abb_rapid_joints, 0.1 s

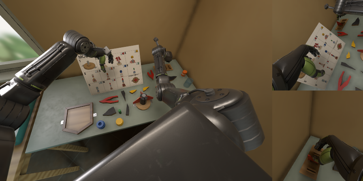R joints 35 17 27 62 -41 -70 90, 526 -625 112, 38 -23 -90, -36 -93 9, 23, tips 15 28 125, 24 66 125, 6 66 125, -10 40 66, -22 39 59. L joints 80 1 -75 71 65 -65 18, 537 -150 273, -1 0 -100, -62 78 0, 62, tips 15 -8 125, 24 -85 126, 7 -85 126, -10 -40 66, -22 -39 60. Torso joints 478. Base. Camera 84 -43 674, 46 -31 -83, -56 -83 0
T_ROB_R: MoveAbsJ [35.0,17.0,27.5,62.3,-41.2,-69.9,89.8], vmax, fine, tool0;
T_ROB_R: g_MoveTo 22.8;
T_ROB_R: Set_thumb [14.5,27.9,124.7];
T_ROB_R: Set_index [24.2,65.6,125.2];
T_ROB_R: Set_middle [6.0,65.7,125.4];
T_ROB_R: Set_ring [-10.1,40.0,65.8];
T_ROB_R: Set_little [-21.6,39.2,59.4];
T_ROB_L: MoveAbsJ [79.6,0.6,-75.2,71.1,64.6,-64.8,17.7], vmax, fine, tool0;
T_ROB_L: g_MoveTo 61.9;
T_ROB_L: Set_thumb [15.1,-8.2,124.7];
T_ROB_L: Set_index [24.1,-85.1,125.7];
T_ROB_L: Set_middle [6.7,-85.2,125.7];
T_ROB_L: Set_ring [-9.7,-40.2,65.8];
T_ROB_L: Set_little [-21.6,-38.7,59.6];
Set_torso [477.9];
Set_base [0.0,0.0,0.0];

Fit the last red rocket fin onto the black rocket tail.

T_ROB_R: MoveAbsJ [36.3,17.5,27.0,57.1,-43.5,-68.4,93.9], vmax, fine, tool0;
T_ROB_R: g_MoveTo 23.1;
T_ROB_R: Set_middle [6.0,65.6,125.5];
T_ROB_R: Set_ring [-10.1,40.0,65.9];
T_ROB_R: Set_little [-21.2,39.2,59.4];
T_ROB_L: MoveAbsJ [79.6,0.7,-75.1,71.3,64.6,-64.9,17.8], vmax, fine, tool0;
T_ROB_L: g_MoveTo 62.2;
T_ROB_L: Set_thumb [15.1,-8.3,124.7];
T_ROB_L: Set_middle [6.6,-86.1,125.7];
T_ROB_L: Set_ring [-9.7,-40.2,65.6];
T_ROB_L: Set_little [-21.0,-38.7,59.1];
